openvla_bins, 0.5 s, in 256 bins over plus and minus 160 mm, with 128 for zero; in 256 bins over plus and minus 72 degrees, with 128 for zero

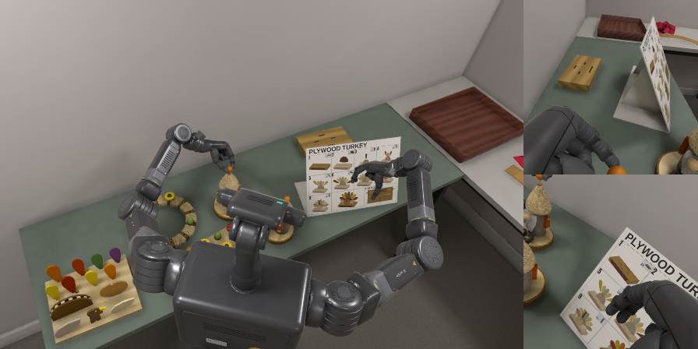R 359 46 1470, -27 75 61, -60 -63 50, 78, tips 15 0 125, 24 93 126, 6 93 125, -10 40 66, -21 39 59. L -119 -27 1537, 44 85 29, -67 53 -52, 8, tips 16 -30 124, 16 -60 126, 7 -45 65, -10 -42 57, -22 -42 52. Base. Camera 1374, 7 -65 -75

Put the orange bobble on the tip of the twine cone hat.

128 128 128 128 128 128 205 128 128 128 128 128 128 128 128 128 128 128 128 128 128 128 128 130 132 128 128 128 0 128 128 128 128 128 128 128 128 128 128 128 128 128 128 128 128 128 128
